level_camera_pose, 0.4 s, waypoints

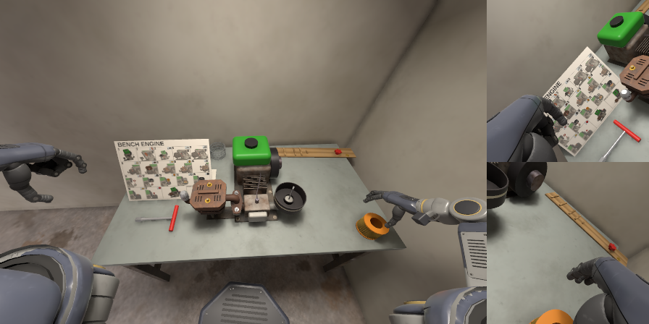R 512 583 280, -8 100 -1, -23 -1 97, 89, tips 15 -2 125, 21 100 126, 4 105 125, -12 109 120, -28 105 102. L -411 308 220, 1 100 -1, -25 0 -97, 44, tips 15 -6 120, 15 -88 122, 7 -44 74, -10 -40 66, -21 -39 59. Base. Head 5 47. Camera 732, 0 73 68, 100 0 0
R628646320492600499477499597089t500500500i500500500m500500500r500500500l500500500 L397577305501600499475500403044t500500500i500500500m500500500r500500500l500500500 B500500500 E500500

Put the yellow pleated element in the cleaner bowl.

R637654317493600499477499597096t500488498i500508498m500504499r500499501l500501499 L397577305501600499475500403045i500501499
